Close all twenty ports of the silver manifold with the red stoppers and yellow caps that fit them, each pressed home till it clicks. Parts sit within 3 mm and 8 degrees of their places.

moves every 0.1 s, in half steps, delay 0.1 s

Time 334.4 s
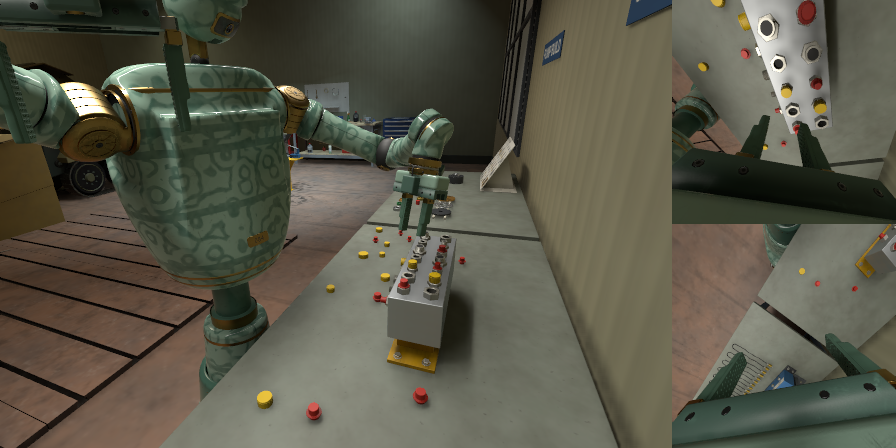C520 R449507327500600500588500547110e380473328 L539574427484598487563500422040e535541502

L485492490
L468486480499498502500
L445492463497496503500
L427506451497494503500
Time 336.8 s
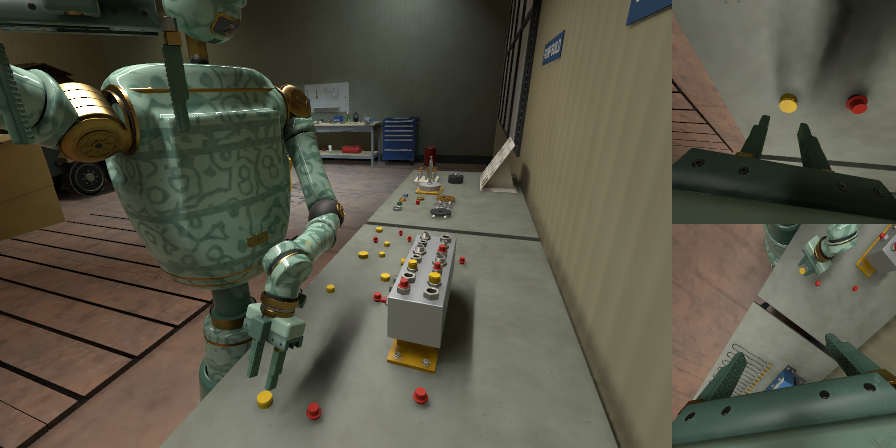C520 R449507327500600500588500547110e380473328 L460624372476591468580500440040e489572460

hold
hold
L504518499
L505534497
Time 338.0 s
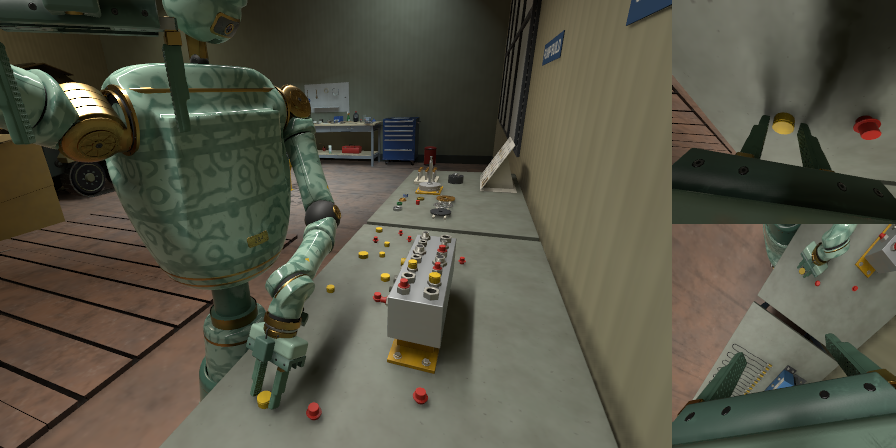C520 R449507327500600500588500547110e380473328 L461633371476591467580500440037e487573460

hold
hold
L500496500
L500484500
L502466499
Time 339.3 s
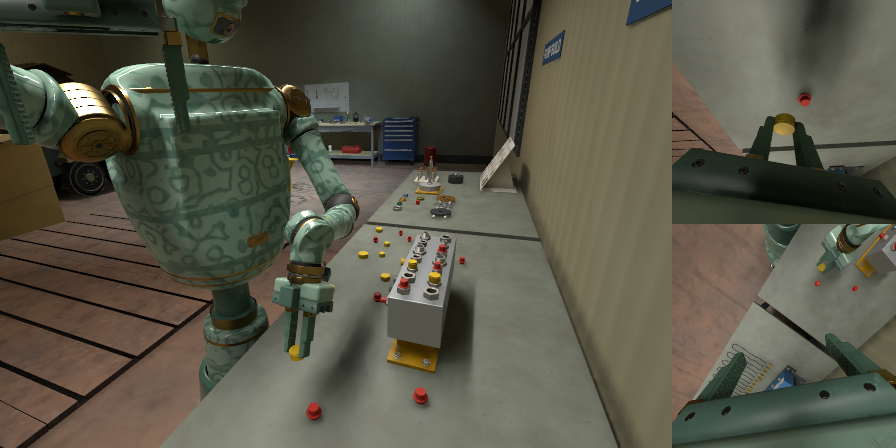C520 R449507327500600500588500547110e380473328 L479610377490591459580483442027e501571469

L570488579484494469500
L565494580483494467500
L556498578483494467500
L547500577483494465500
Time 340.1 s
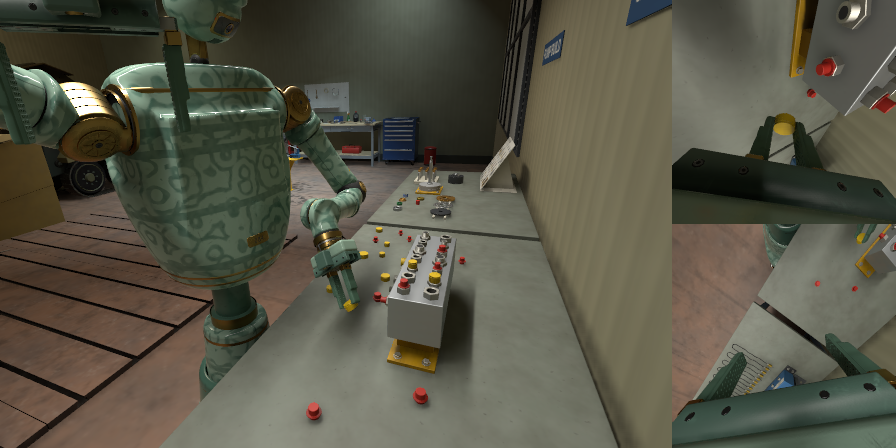C520 R449507327500600500588500547110e380473328 L503606409532572439565436458027e507570511

L529504563483494465500
L527504561483494465500e486476566
L526504559483494465500
L525504555481494468500
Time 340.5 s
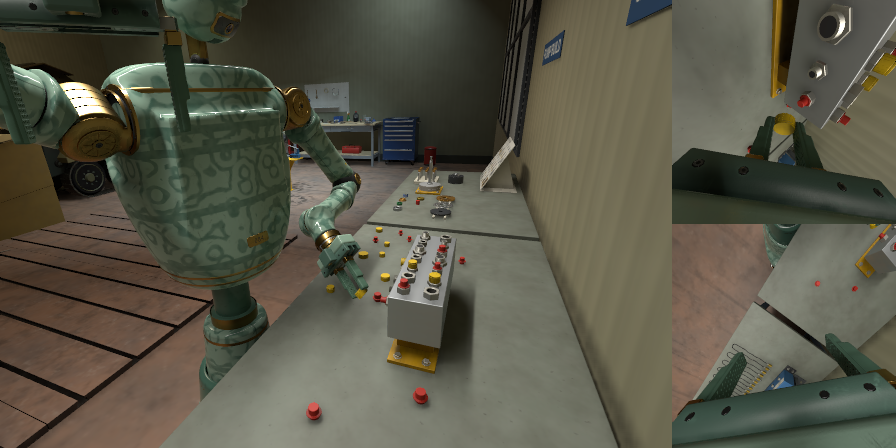C520 R449507327500600500588500547110e380473328 L509606422549554432549418470027e504566527

L527506555481496468500
L528506552483494465500
L529504548483494465500
L530504544483494465500
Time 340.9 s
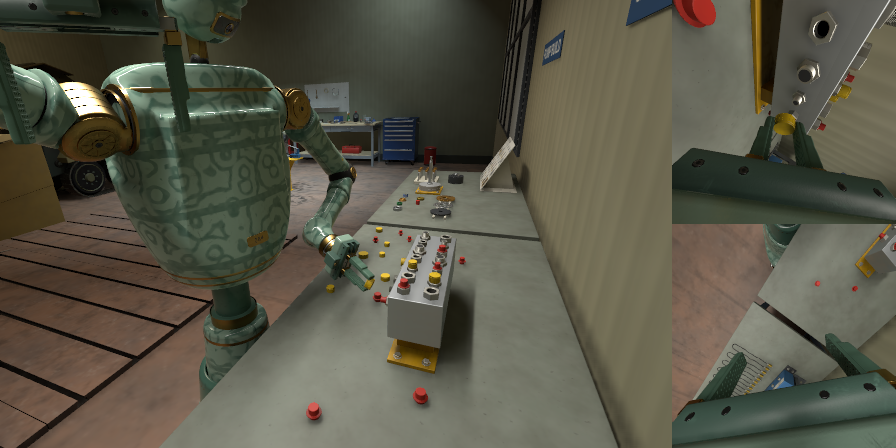C520 R449507327500600500588500547110e380473328 L515607433562532428529406483027e500562536

L531504537484494469500
L530502529485496473500
L527500516488496478500
L520500505492496484500
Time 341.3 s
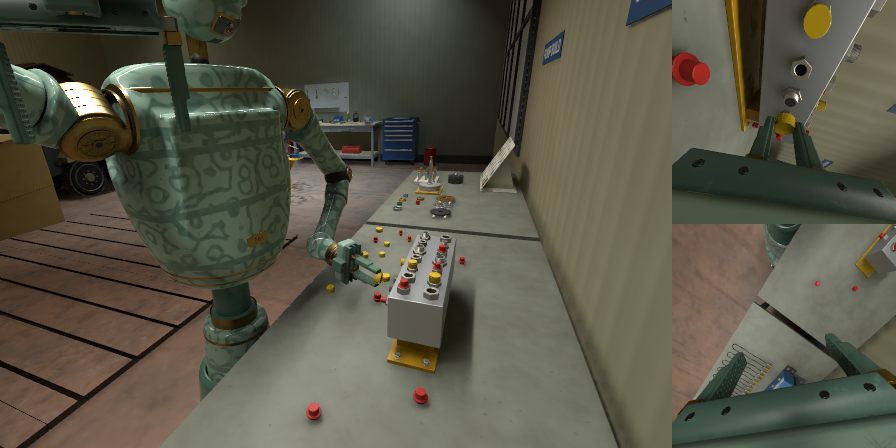C520 R449507327500600500588500547110e380473328 L521608441568508427507400496027e497562538

L511500501
L504500501
hold
hold
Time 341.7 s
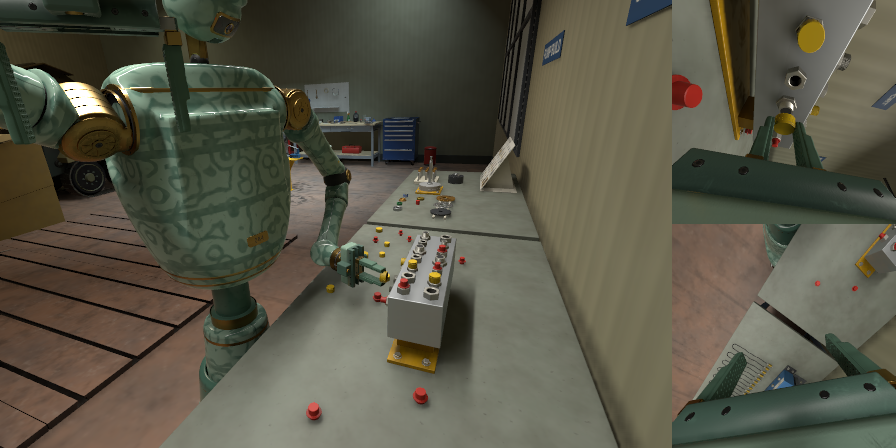C520 R449507327500600500588500547110e380473328 L524608442570500428500400500027e497564537

L507500494
L521498484
L529498478
L532498481
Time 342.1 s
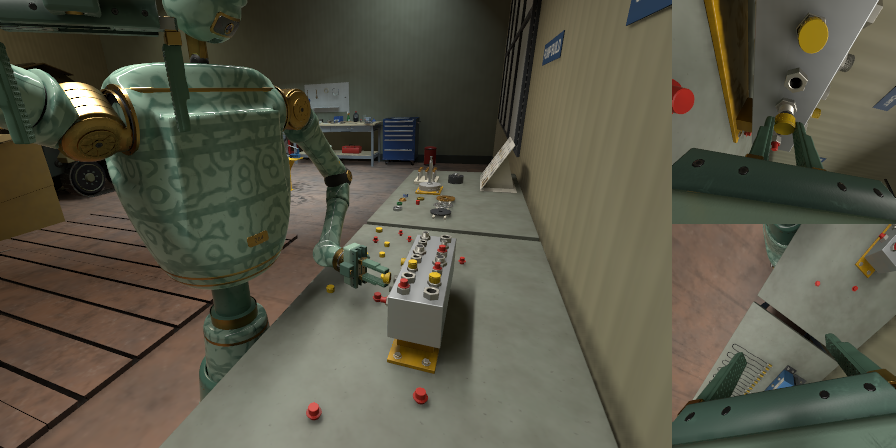C520 R449507327500600500588500547110e380473328 L526608439570500428500400500027e497564536

L529500486
L527498491
L523498492
L528498488
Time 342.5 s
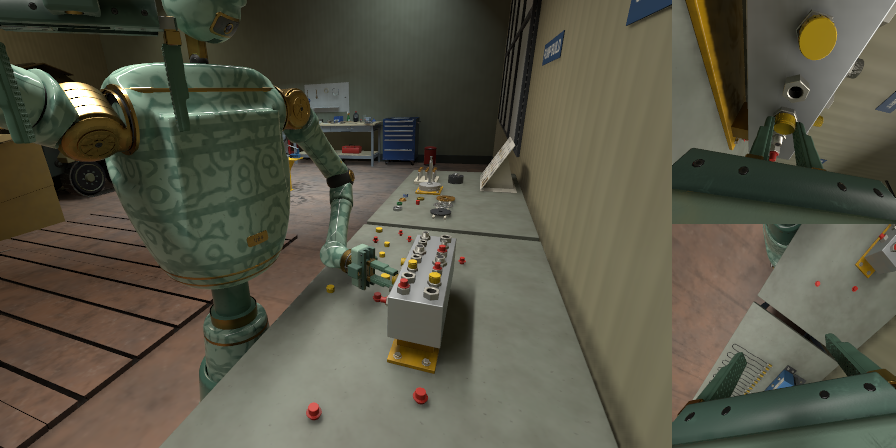C520 R448507327500600500588500547110e380473328 L531608437569500428501400500027e499564534

L528498488
hold
L526498489
hold
hold
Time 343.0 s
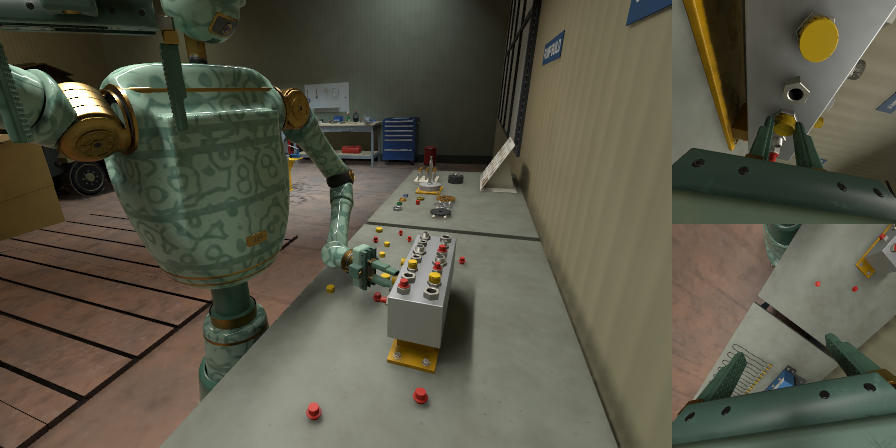C520 R448507328500600500588500547110e380473328 L531608437569501428501400500027e500564533

L505500497500500500500
L507498496499498498500
hold
L507498496500500500510
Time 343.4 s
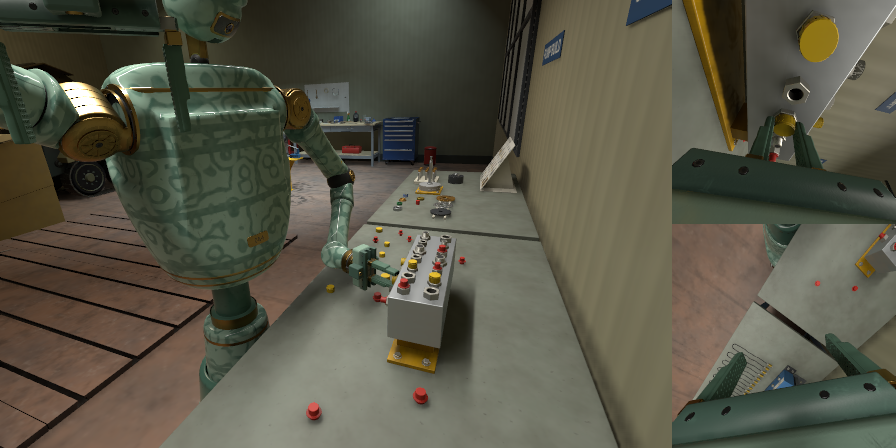C520 R449507327500600500588500547110e380473328 L531608437569500428500400500027e500564534

L505498497
hold
L496500501
L493500504
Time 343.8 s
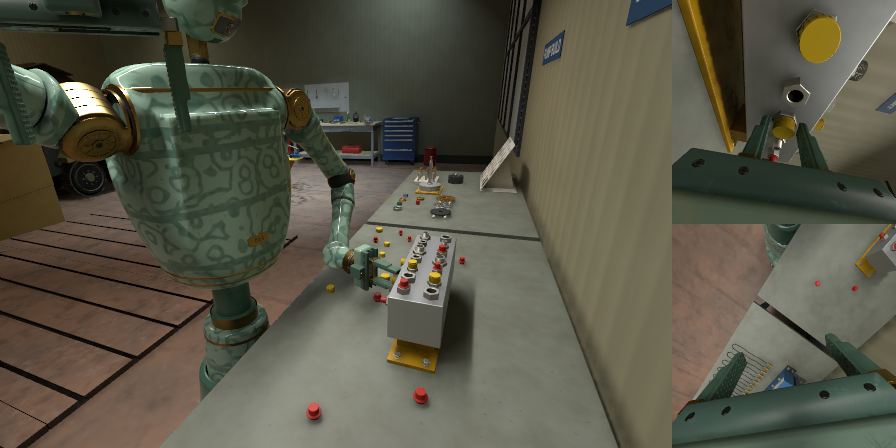C520 R449507327500600500588500547110e380473328 L532608436569500428500400500037e500564533

L482500509
L470500510501500502495
L456500499506500509500
L448498483511502520500
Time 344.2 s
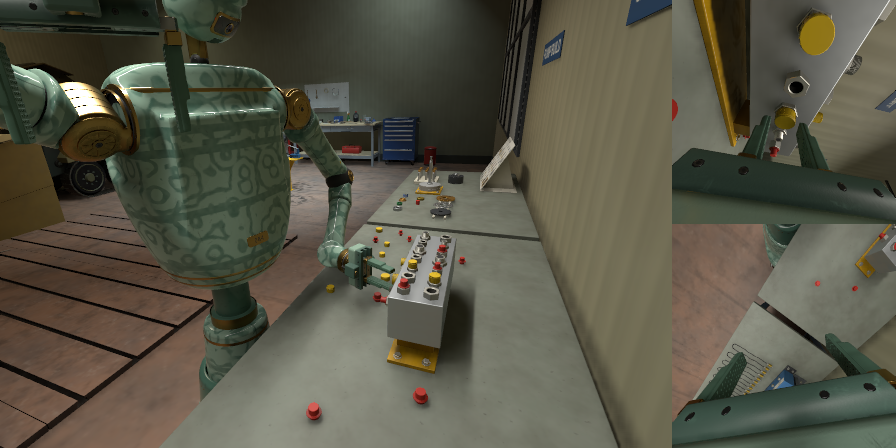C520 R449507327500600500588500547110e380473328 L528608438569502428502400499032e498564535

L448498460516504529500
L454500442517506533500
L459498430517506535500e508518467
L462498427517508535500e511520456
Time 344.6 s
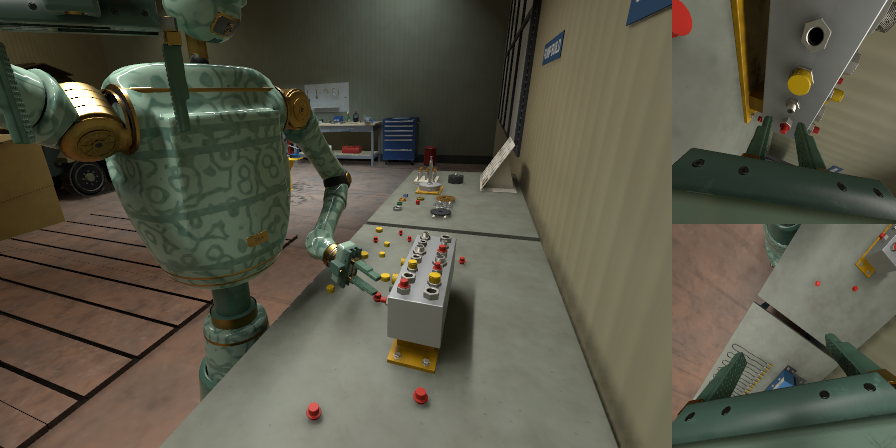C520 R449507327500600500588500547110e380473328 L517608429565524428522403488032e497566534

L462498427519508534500e511522447
L463498429519506534500e509526440
L461500430519506534500e509526431
L461500430518506537500
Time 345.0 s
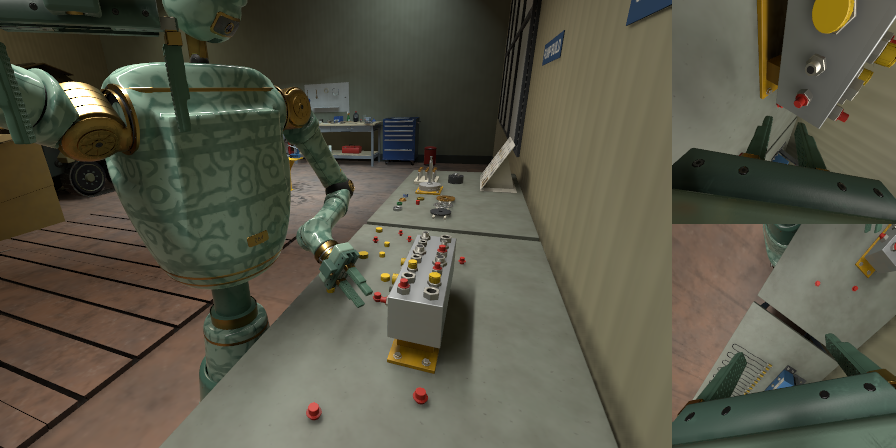C520 R449507327500600500588500547110e380473328 L510608414553548431543414474032e498571523

L460502428518506537500
L463502429520508536500
L463502429520508536500
L463504429520506536500
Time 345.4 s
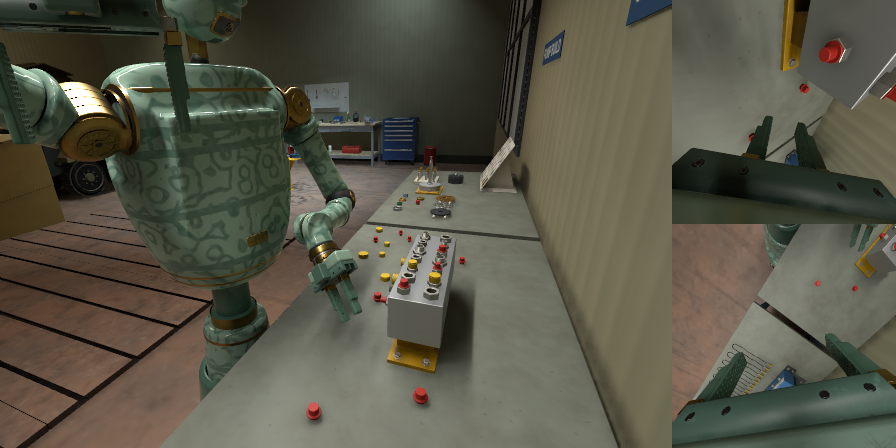C520 R449507327500600500588500547110e380473328 L502609398535569437562432460032e499576506

L461508432519506534500
L463508431519506534500
L463510431518506537500
L463510431518506537500
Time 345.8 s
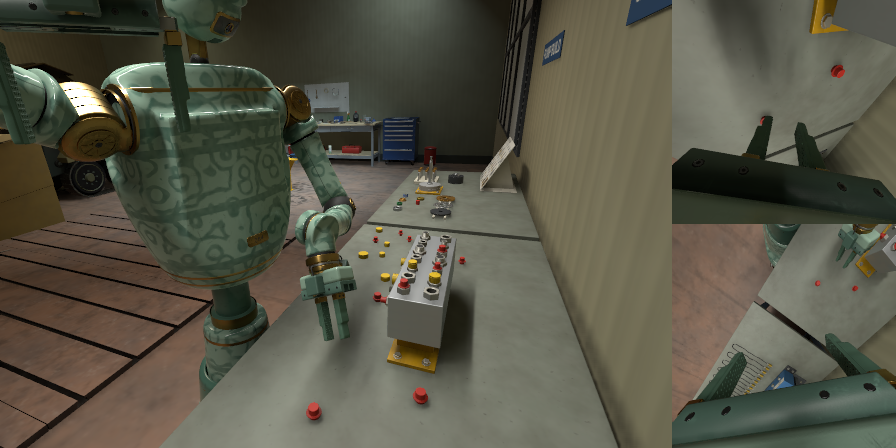C520 R449507327500600500588500547110e380473328 L495611383514584447574456450032e498577485

L463516431519506534500
L466520434519506534500
L468526442517504533500
L475532453514504529500
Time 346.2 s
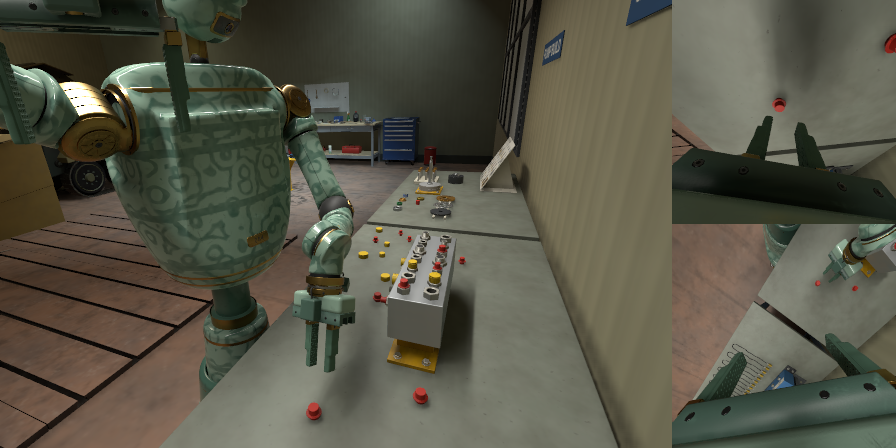C520 R449507327500600500588500547110e380473328 L487615369490591460580483442032e496572465

L486532471510502522500
L494528487508502514500
L499516496504500507500
hold
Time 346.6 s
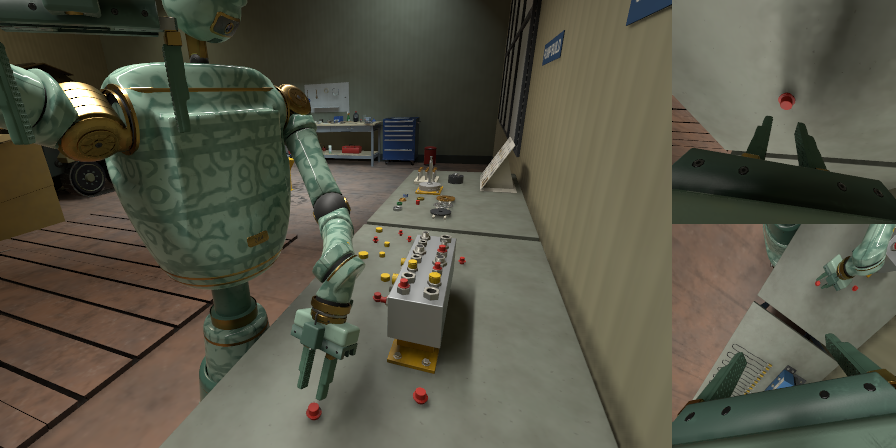C520 R449507327500600500588500547110e380473328 L484622363476592468580500440032e493567454

L501502502
hold
L501504502
L501518502
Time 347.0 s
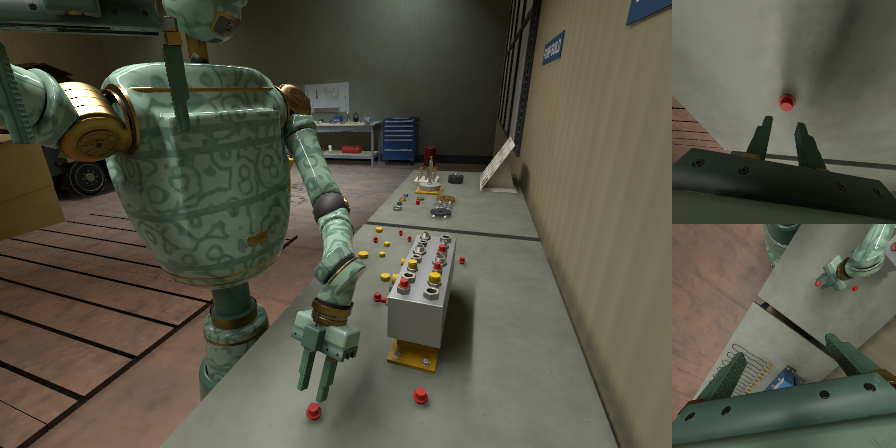C520 R449507327500600500588500547110e380473328 L484622363476591468580500440032e493567453

L501534504
L501536504
L501530502
L501522502
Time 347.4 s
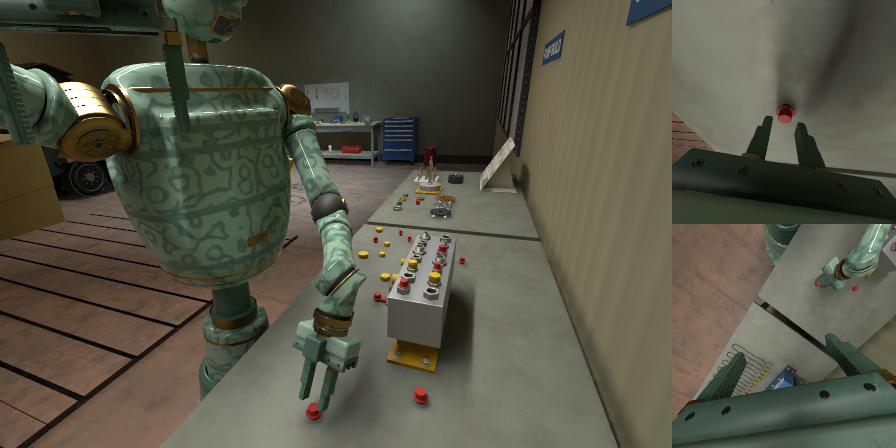C520 R449507327500600500588500547110e380473328 L485628364476591468580500440032e492567453

L500514500
L500506500
L500502500
hold
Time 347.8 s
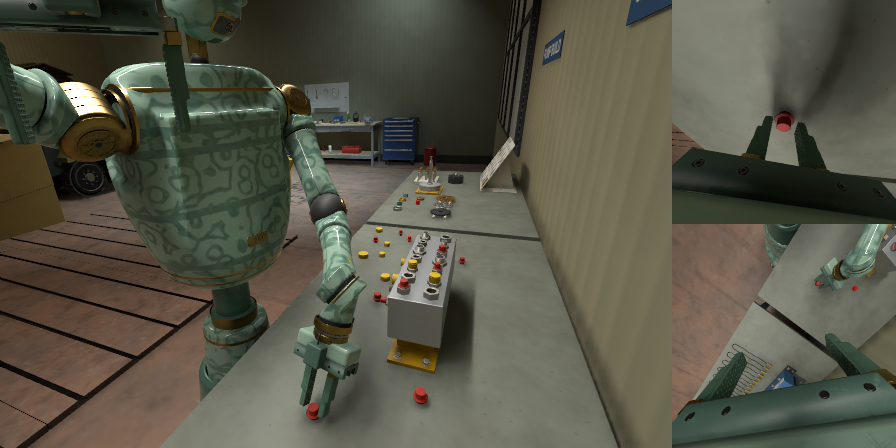C520 R449507327500600500588500547110e380473328 L485631364476591468580500440032e491567452

L500500500500500500468
hold
hold
hold
L501490502
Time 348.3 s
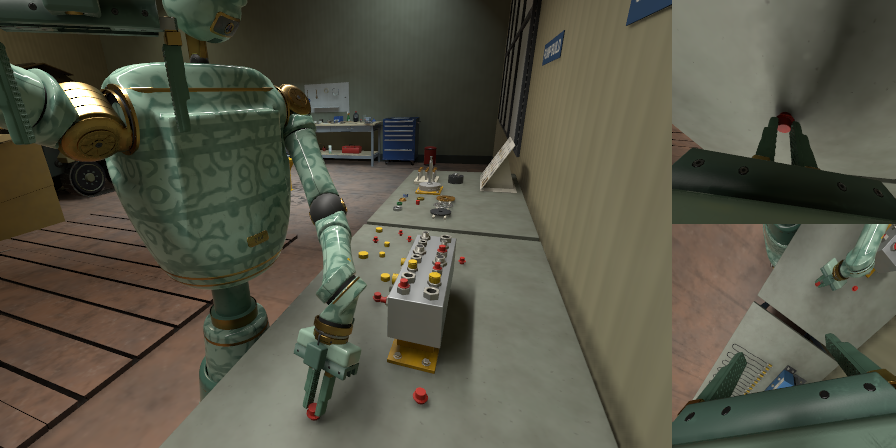C520 R449507327500600500588500547110e380473328 L485631364476591468580500440018e491567452

L501476502
L504456507
L513434517500496500500
L526422528500494500500
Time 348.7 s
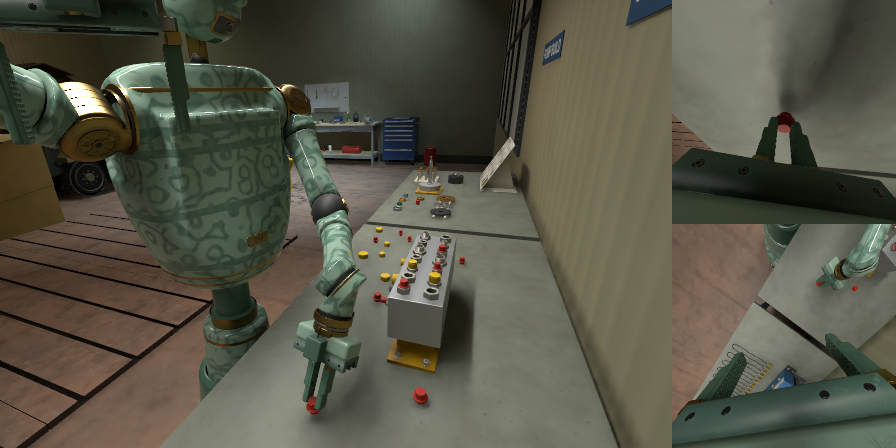C520 R449507327500600500588500547110e380473328 L485626364476591467580500440018e493567454

L537416540500494500500
L546414548501492502500
L549416553501492502500
L555422558502492501500
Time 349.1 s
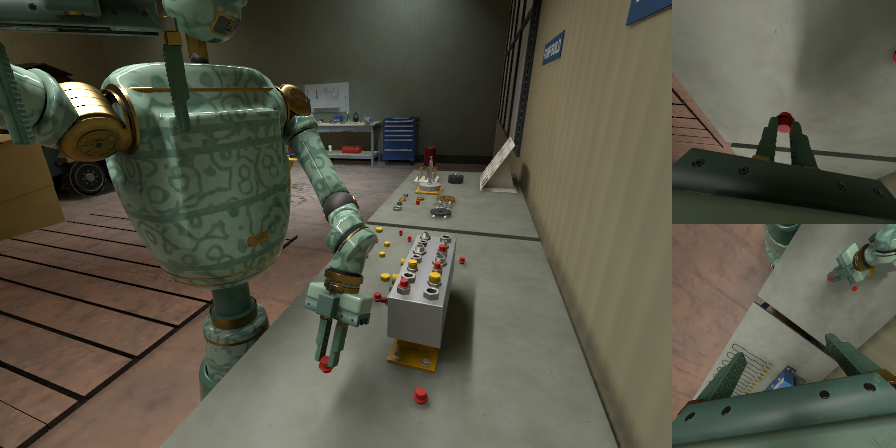C520 R449507327500600500588500547110e380473328 L492609372478591465583499445018e500568462

L558428561502492501500
L561434565502492499500
L563442568500492500500
L568448571501492502500e547480560
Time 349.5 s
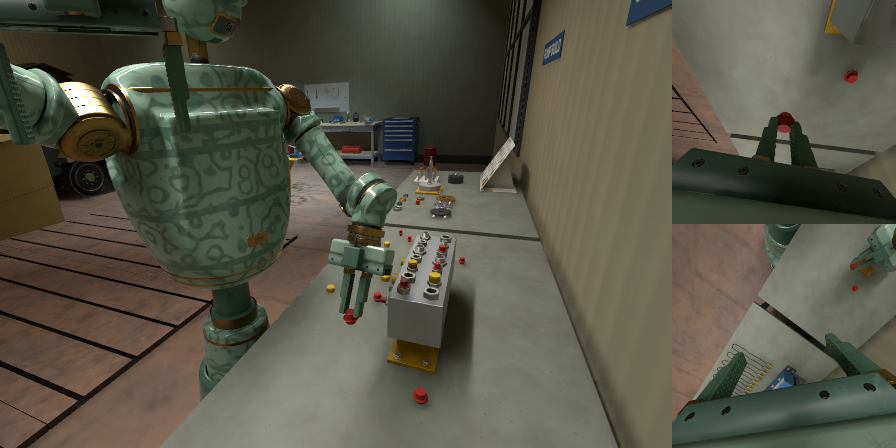C520 R449507327500600500588500547110e380473328 L504594384480591464587499450018e511566472

L571456572502492501500e541478562
L572462576502492499500e538476566
L574468578500492500500e533474572
L572478576501492502500e527478570
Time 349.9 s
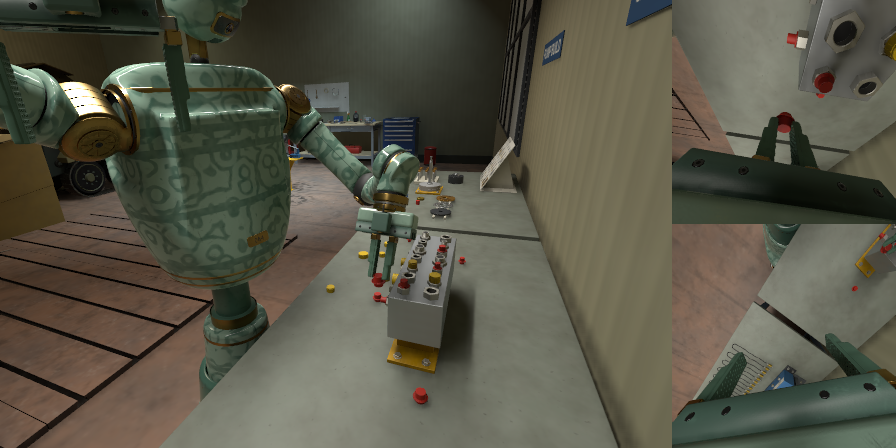C520 R449507327500600500588500547110e380473328 L519584399483591463590499456018e520561486

L568488571501492502500e517482564
L555502558500494500500
L539514539502494499500
L520516522
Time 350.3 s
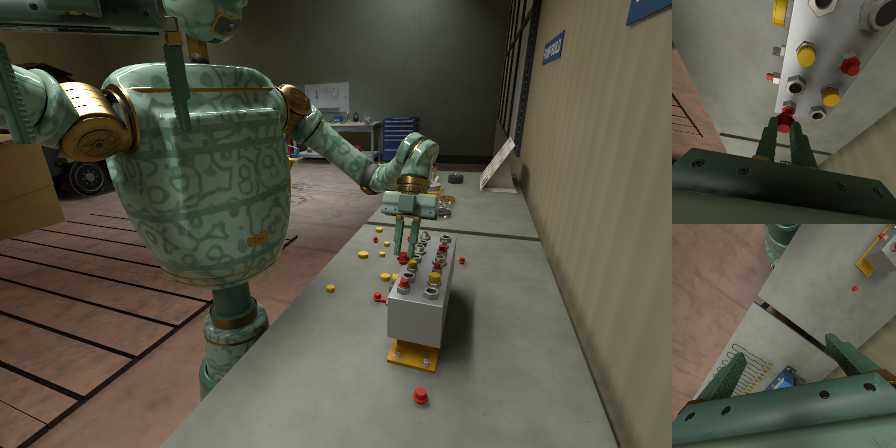C520 R449507327500600500588500547110e380473328 L533581414484591462592500461018e524558499

L508508508
hold
hold
hold
